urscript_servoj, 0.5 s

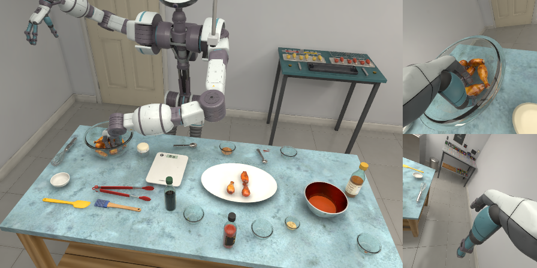R joints 111 131 -67 116 94 -86 5, 192 -740 449, 1 0 -100, 94 -34 1, 119, tips 21 -14 152, 30 130 154, 6 130 155. L joints 83 13 -95 86 103 -57 -51, 533 -213 31, -1 5 -100, 45 89 4, 39, tips 21 -29 153, 30 -88 155, 6 -88 155. Torso joints 561. Base. Camera 1605 469 1060, -78 -16 -61, -22 97 3
servoj([1.9378, 2.2842, -1.1614, 2.0232, 1.6492, -1.4935, 0.0790]) # right
rq_move(0) # right
set_thumb([0.021, -0.014, 0.152]) # right
set_index([0.030, 0.130, 0.154]) # right
set_middle([0.006, 0.130, 0.155]) # right
servoj([1.4446, 0.2208, -1.6647, 1.5077, 1.7961, -0.9942, -0.8948]) # left
rq_move(171) # left
set_thumb([0.021, -0.029, 0.153]) # left
set_index([0.030, -0.088, 0.155]) # left
set_middle([0.006, -0.088, 0.155]) # left
set_torso([0.561])
set_base([0.000, 0.000, 0.0000])

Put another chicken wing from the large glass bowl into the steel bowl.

servoj([1.4320, 0.2215, -1.6597, 1.5039, 1.8012, -0.9883, -0.9063]) # left
rq_move(168) # left
set_thumb([0.021, -0.027, 0.153]) # left
set_base([0.000, 0.000, 0.0003])
